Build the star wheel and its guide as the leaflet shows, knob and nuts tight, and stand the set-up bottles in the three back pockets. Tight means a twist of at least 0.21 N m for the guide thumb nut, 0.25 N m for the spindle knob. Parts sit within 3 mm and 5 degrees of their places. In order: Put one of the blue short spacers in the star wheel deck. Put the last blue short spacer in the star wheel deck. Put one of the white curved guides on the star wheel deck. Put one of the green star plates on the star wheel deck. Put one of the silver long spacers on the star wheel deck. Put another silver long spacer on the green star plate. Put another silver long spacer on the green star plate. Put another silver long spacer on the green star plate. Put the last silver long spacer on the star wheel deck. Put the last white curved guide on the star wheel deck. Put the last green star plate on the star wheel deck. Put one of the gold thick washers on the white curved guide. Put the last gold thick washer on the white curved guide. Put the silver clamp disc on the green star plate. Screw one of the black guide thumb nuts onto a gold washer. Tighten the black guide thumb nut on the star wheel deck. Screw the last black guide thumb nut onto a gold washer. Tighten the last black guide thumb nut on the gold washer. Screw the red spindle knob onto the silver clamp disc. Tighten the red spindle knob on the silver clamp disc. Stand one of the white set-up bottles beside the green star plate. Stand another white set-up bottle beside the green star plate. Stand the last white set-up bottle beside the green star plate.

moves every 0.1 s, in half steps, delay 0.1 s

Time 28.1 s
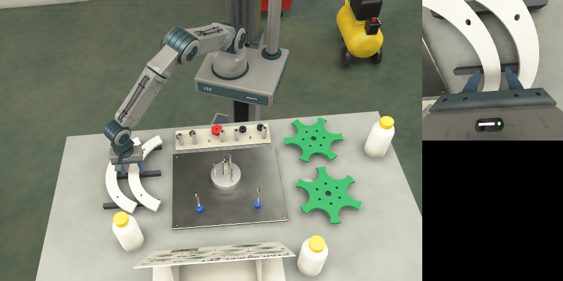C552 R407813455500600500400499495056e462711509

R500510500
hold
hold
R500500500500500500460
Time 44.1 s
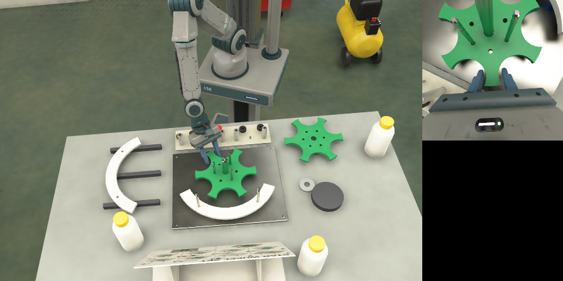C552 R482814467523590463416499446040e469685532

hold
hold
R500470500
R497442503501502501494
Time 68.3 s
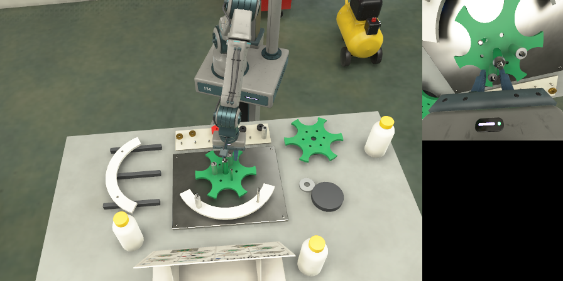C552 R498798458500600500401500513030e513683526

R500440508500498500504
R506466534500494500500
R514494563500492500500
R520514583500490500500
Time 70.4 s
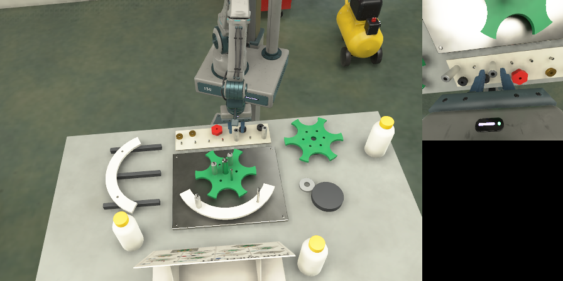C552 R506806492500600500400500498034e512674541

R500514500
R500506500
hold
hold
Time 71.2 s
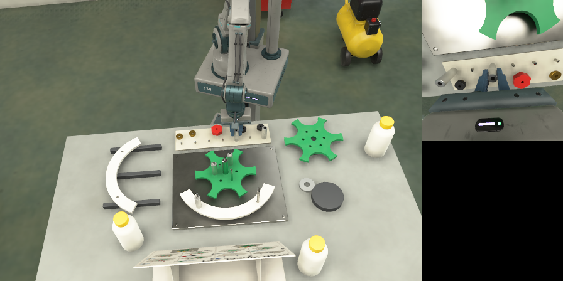C552 R505810493500600500400500498019e512675537

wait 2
R500472500
R500442497
R498416487
R495408473500502500500
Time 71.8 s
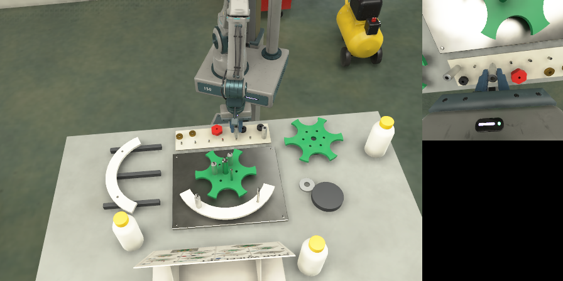C552 R506802492500600500400500498019e511673543

R492416448500504500500
R490430424501506501500e508504491
R489446408501508501500e515514464
R489456403500508500500e513520452
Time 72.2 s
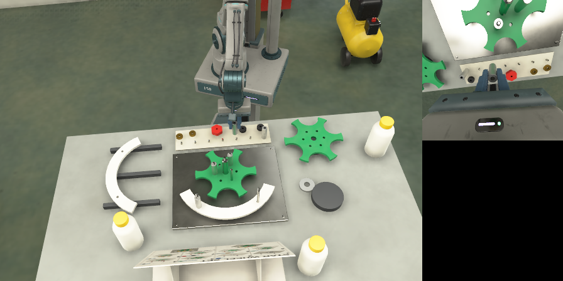C552 R504783477500600500400500502019e511671547

R486464400500508500500
R486468397497508500500
R487474396497508500500
R487480398500508500500
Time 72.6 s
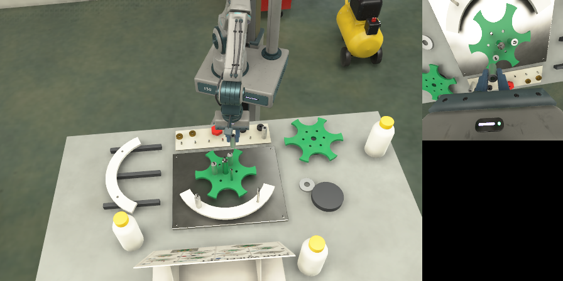C552 R501777458499600500400499508019e513676537

R487494412500508500500
R492508434
R497514463497502500500
R498514487
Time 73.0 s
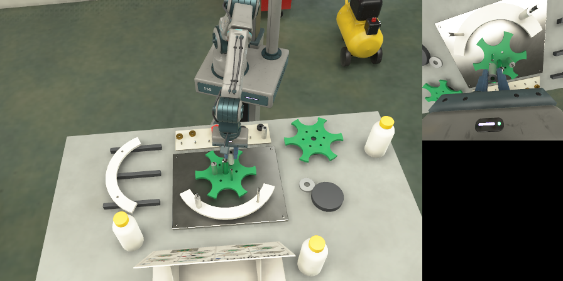C552 R499776441500600500401500512019e513685523

hold
hold
hold
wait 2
R499518501
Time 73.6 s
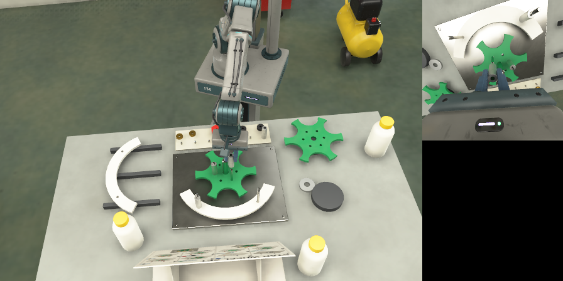C552 R499778441499600499401500512019e513686521

R499536501
R500536500
R500526500
R499528501
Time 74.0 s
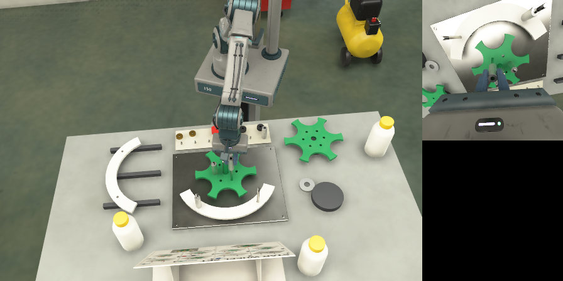C552 R499784441499600499401500512019e513688519

R500538500
R500554500
R500564500
R500556500
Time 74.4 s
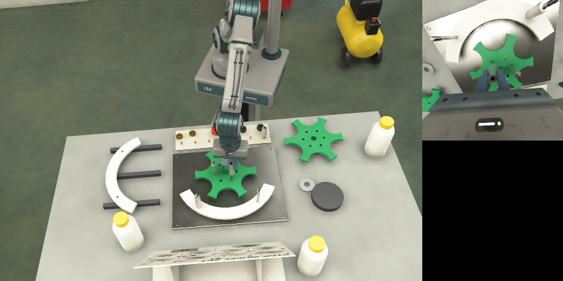C552 R499794441500600500401500512019e513691515

R499536499
R499520501
R499512501
R500508500
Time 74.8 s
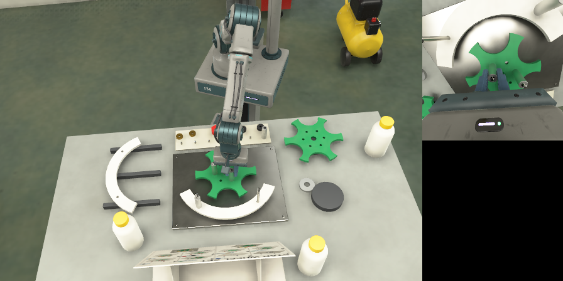C552 R499801441500600499401500512019e513694513

Re507504496
R500502500
hold
R500502500500500500514
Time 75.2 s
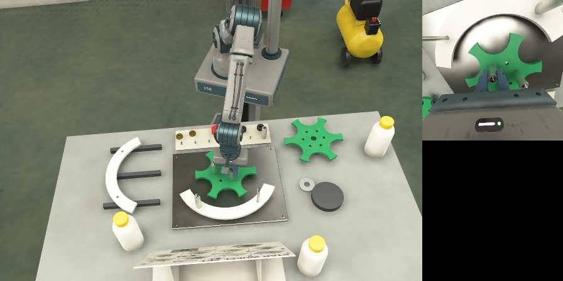C552 R499801441500600499401500512019e514694513

R500502500501500499511
hold
hold
hold
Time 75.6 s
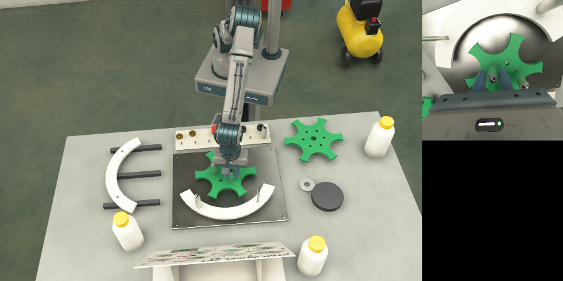C552 R499802441500600500401500512030e514694512

hold
R499470501
R499440501
R501418501
R506418506500500500504
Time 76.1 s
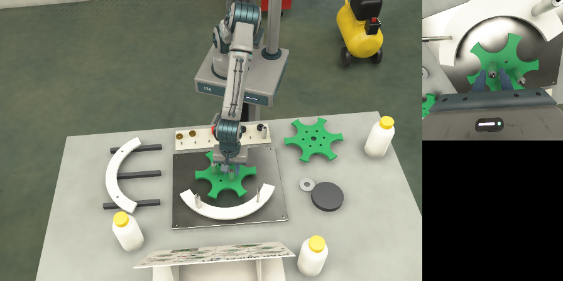C552 R499796441500600500401500513030e514691515

R520442531500498500500
R538472562500496500500
R551498580500494500500
R556516585501492501500
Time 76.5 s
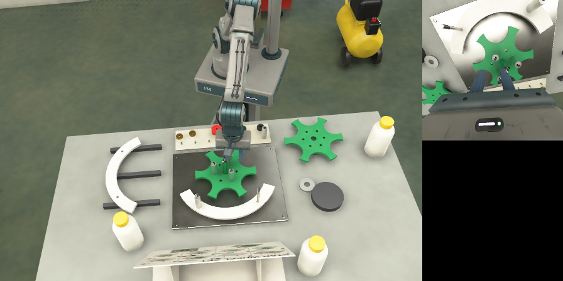C552 R503783447500600500401500511034e514683525

R558526590501492501500
R558528590500494500500
R558530590500494500500e518478551
R556532588500492500500
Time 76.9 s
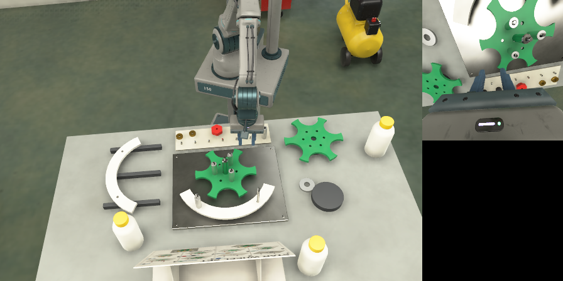C552 R515788466500600499400500506034e517676537

R556534588500492500500
R554532586501494499500
R548530574501494499500
R538528559
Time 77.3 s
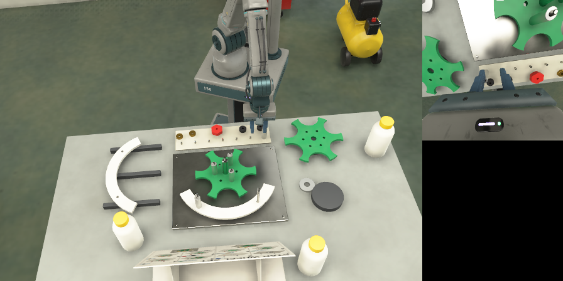C552 R529796487500600499400500500034e520672547

R525520538500496500500
R512512520
R503506506
hold
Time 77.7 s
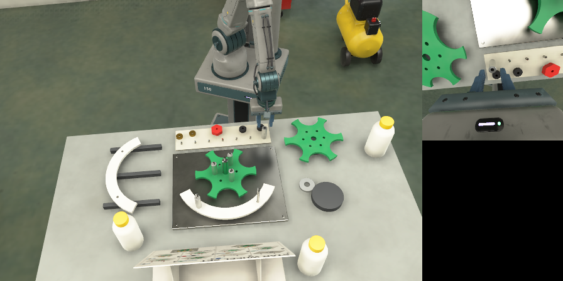C552 R533800494500600499400500498034e522672549

hold
hold
hold
R500522500
R500542500
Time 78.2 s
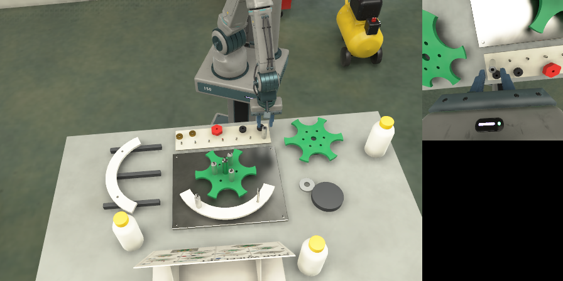C552 R533800494500600499400500498034e522673547

R500544500
R500534500
R499522501
R500514500
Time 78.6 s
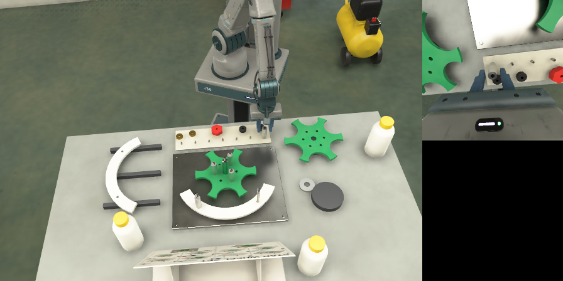C552 R533808494500600499400500498034e525676542

hold
R500502500
hold
R500500500500500500466
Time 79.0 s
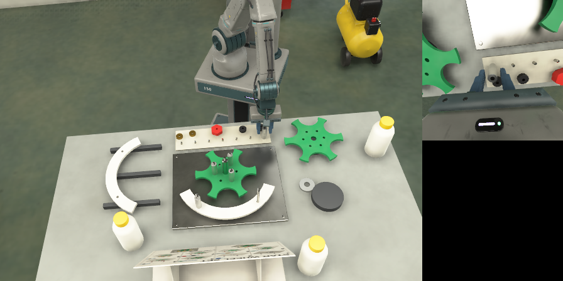C552 R533810494500600499400500498034e525677540

hold
hold
hold
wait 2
R500468500
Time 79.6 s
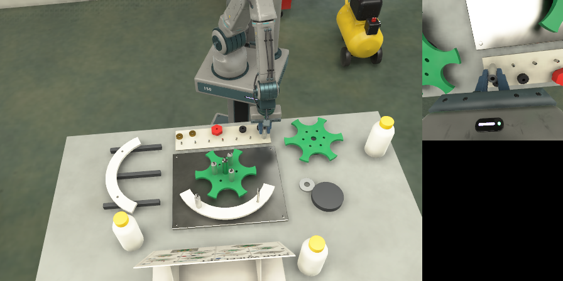C552 R533810494500600499400500498019e525677540

R500436497
R497418489
R494416472
R491426441
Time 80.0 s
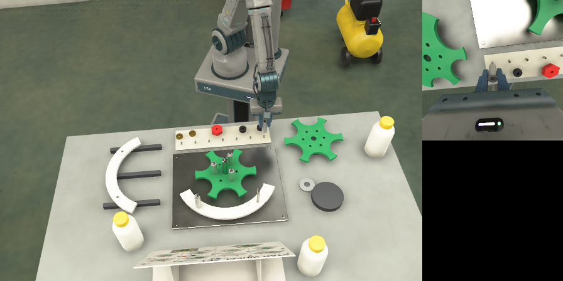C552 R533797492500600499400500498019e521672548

R485440415
R482456398e514518457
R483462394500498500500
R483466394
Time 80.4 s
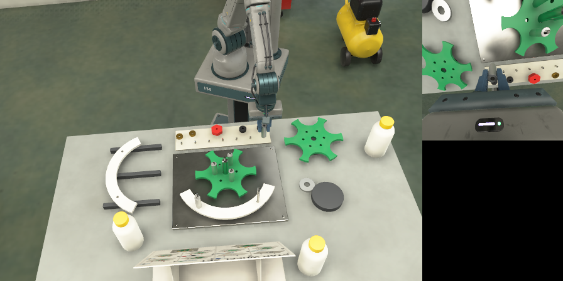C552 R529783471500600500400500497019e521674543

R482468393
R482470393
R483472391
R482472393500498500500
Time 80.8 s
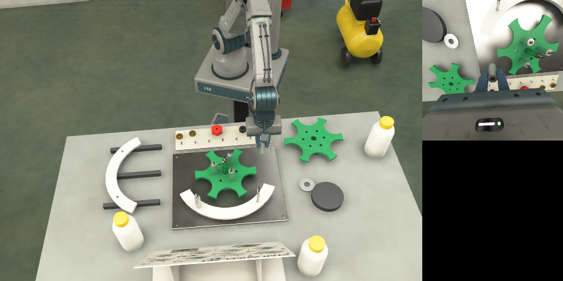C552 R526777448500600500400500497019e522682529

R480472391
R482474393
R483478397
R486486417497498500500
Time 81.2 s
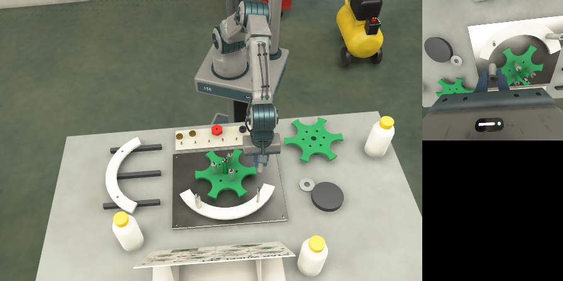C552 R522772428500600501400500496019e521692516

R491496441
R495504470
R498510490
hold
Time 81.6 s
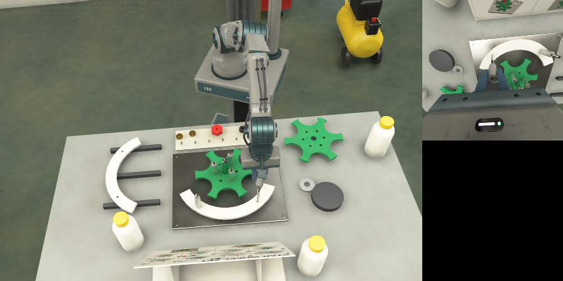C552 R521772417500600500400500495019e519703505

hold
hold
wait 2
R500522500
R500540503
